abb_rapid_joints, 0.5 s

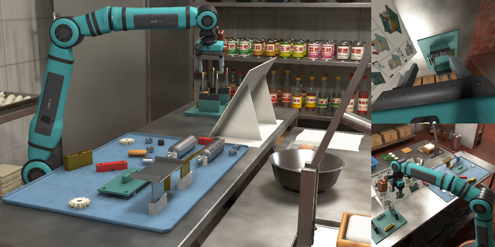R joints -26 9 80 17 86 -71, 672 366 211, -4 30 -95, -99 -11 1, 79. Base. Camera 1487 -1485 495, -44 87 -25, 89 45 0
MoveAbsJ [-25.8,9.0,79.6,16.6,85.6,-71.0], vmax, fine, tool0;
g_MoveTo 78.9;
Set_base [0.0,0.0,0.0];

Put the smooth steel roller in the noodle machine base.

MoveAbsJ [-13.8,7.5,83.1,11.0,87.9,-82.1], vmax, fine, tool0;
g_MoveTo 73.1;
